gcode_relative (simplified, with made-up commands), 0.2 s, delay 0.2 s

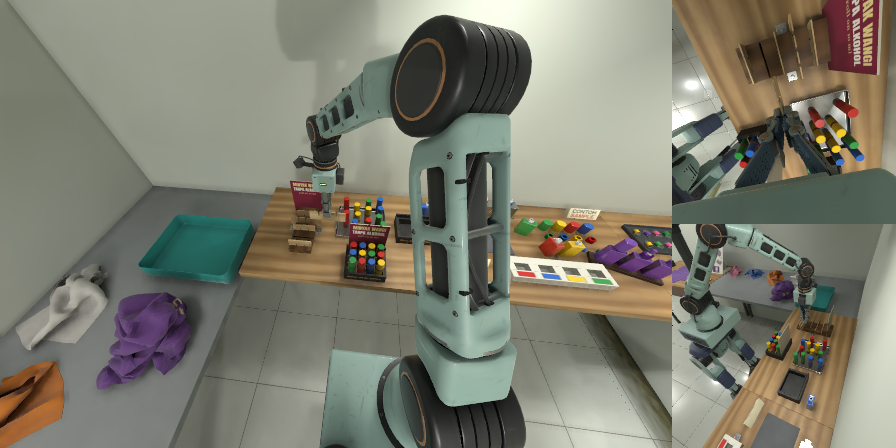R 503 231 148, 0 0 -100, 100 0 0, 2. Base. Camera -3 144 680, 65 7 -76, 11 -99 0

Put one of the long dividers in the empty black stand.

G91 G1 X10.1 Y-46.6 Z0.2 A0.0 B0.0 C0.0 S0.0
